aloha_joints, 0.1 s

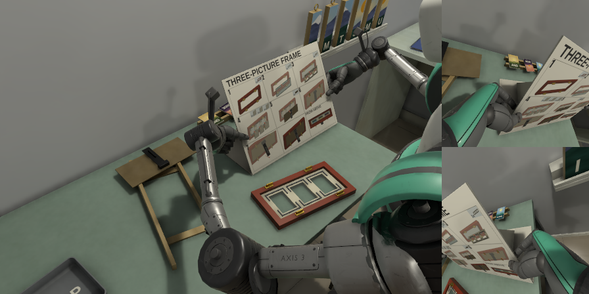R joints 3 47 32 75 91 -89 21, 416 -483 101, 1 90 -43, 84 -23 -48, 0, tips 15 38 124, 17 51 125, 6 45 63, -10 41 57, -22 41 52. L joints 57 17 -60 76 81 -54 57, 513 -124 102, -47 -77 -44, -84 23 49, 0, tips 15 -39 124, 17 -53 125, 6 -44 66, -9 -40 58, -21 -39 53. Torso joints 267. Base. Camera 102 569 743, 44 -63 -64, -82 -58 0
[0.993, 0.305, -1.042, 1.334, 1.419, -0.941, 1.004, 0.00, 0.015, -0.039, 0.124, 0.017, -0.053, 0.125, 0.006, -0.044, 0.066, -0.009, -0.040, 0.058, -0.021, -0.039, 0.053, 0.052, 0.815, 0.557, 1.304, 1.583, -1.556, 0.373, 0.00, 0.015, 0.038, 0.124, 0.017, 0.051, 0.125, 0.006, 0.045, 0.063, -0.010, 0.041, 0.057, -0.022, 0.041, 0.052, 0.267, 0.000, 0.000, 0.000]

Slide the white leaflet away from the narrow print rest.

[0.983, 0.285, -1.057, 1.361, 1.406, -0.939, 1.009, 0.00, 0.016, -0.047, 0.121, 0.018, -0.045, 0.122, 0.006, -0.044, 0.064, -0.010, -0.041, 0.057, -0.021, -0.040, 0.053, -0.066, 0.792, 0.685, 1.355, 1.599, -1.583, 0.373, 0.00, 0.016, 0.047, 0.121, 0.018, 0.041, 0.122, 0.006, 0.045, 0.063, -0.010, 0.042, 0.056, -0.021, 0.041, 0.052, 0.267, 0.000, 0.000, 0.000]
